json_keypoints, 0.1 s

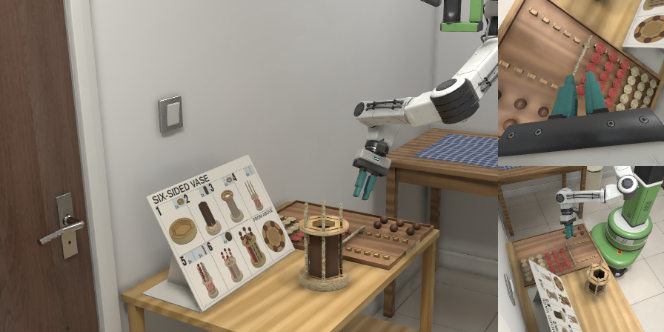R 654 277 137, 10 55 -83, 77 49 42, 17. Base. Camera -40 2018 774, 50 -82 -28, -86 -51 -3
{"arm": {"points": [642.4, 211.3, 236.2, 640.2, 268.5, 129.1, 668.4, 286.5, 144.5]}, "base": [0.0, 0.0, 0.000]}

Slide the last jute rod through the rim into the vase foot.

{"arm": {"points": [646.1, 189.3, 224.0, 639.1, 250.1, 119.1, 670.9, 264.0, 131.6]}}
